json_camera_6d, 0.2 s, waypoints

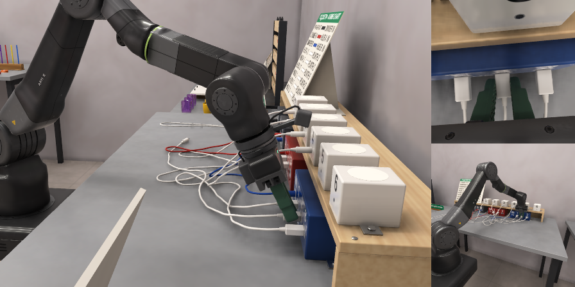R 128 116 725, 44 88 21, -9 27 -96, 17. Base. Camera 362, 1 -96 -28
{"arm": {"position": [0.128, 0.116, 0.725], "rotation": [0.895, -0.400, -0.198, -0.092, 0.270, -0.958], "gripper": 0.017}, "base": [0.000, 0.000, 0.000]}

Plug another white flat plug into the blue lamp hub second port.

{"arm": {"position": [0.128, 0.116, 0.726], "rotation": [0.898, -0.394, -0.196, -0.091, 0.271, -0.958], "gripper": 0.010}, "base": [0.000, 0.000, 0.000]}
